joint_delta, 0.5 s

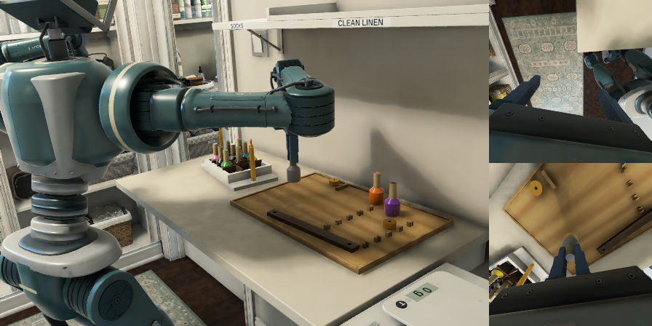R joints 84 77 -80 116 -89 95 87, 383 -359 121, -1 -1 -100, -75 -67 1, 15. L joints 145 74 -119 134 -64 98 -162, 290 282 230, 0 0 -100, -64 -77 0, 110. Torso joints 405. Base. Camera -594 -876 483, 78 53 -32, 54 -84 -8

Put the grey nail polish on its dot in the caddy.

R546318483541525516725485 L503499502497504503499500 T498
